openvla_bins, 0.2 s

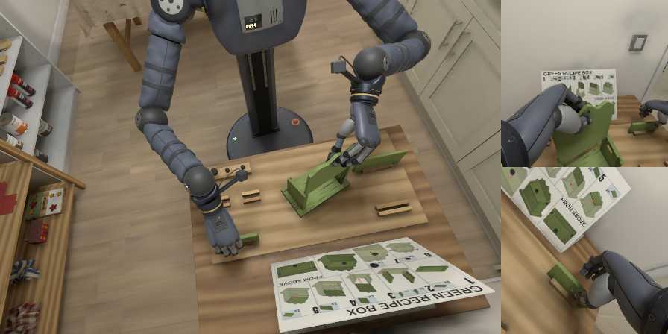R -49 201 774, 9 46 88, 40 79 -46, 33, tips 15 23 124, 21 71 125, 4 70 126, -13 71 121, -27 72 109. L 204 -19 636, -44 69 57, -34 -72 60, 1, tips 16 -38 124, 21 -55 127, 4 -52 124, -13 -47 121, -27 -49 109. Camera 1685, -12 -41 -90

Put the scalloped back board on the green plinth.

128 128 128 128 128 128 87 128 128 128 128 128 128 128 128 128 128 128 128 128 128 128 128 129 134 124 128 128 0 128 128 128 128 128 128 128 128 128 128 128 128 128 128 128
